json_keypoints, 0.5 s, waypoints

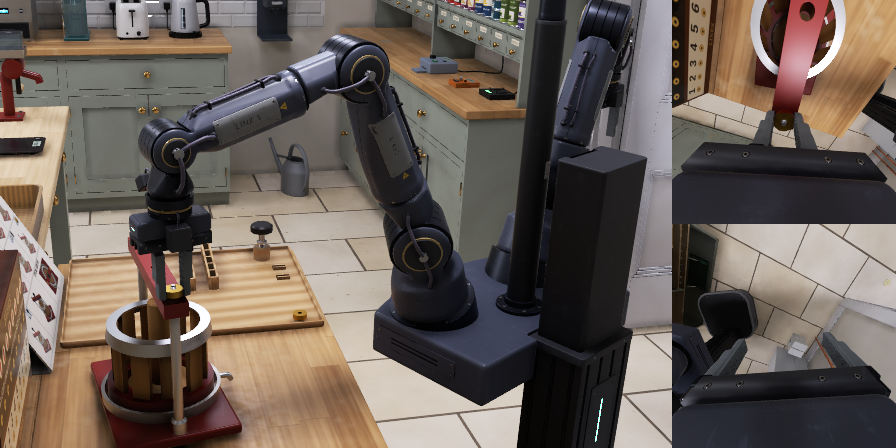R 182 -567 1166, 0 0 -100, 0 -100 0, 110. L 160 638 1132, 1 0 -100, -24 -97 0, 27. Base. Camera -883 1291 1704, 68 -64 -36, -68 -73 3
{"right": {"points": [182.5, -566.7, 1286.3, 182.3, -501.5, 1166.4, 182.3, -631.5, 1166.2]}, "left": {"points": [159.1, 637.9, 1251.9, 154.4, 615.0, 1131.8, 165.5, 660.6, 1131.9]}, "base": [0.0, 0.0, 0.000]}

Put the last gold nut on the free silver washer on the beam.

{"right": {"points": [182.8, -567.3, 1286.0, 182.6, -502.0, 1166.2, 182.5, -632.0, 1165.8]}, "left": {"points": [159.3, 638.0, 1258.9, 152.3, 607.9, 1138.9, 167.6, 667.9, 1138.9]}, "base": [-0.3, 0.2, 0.000]}
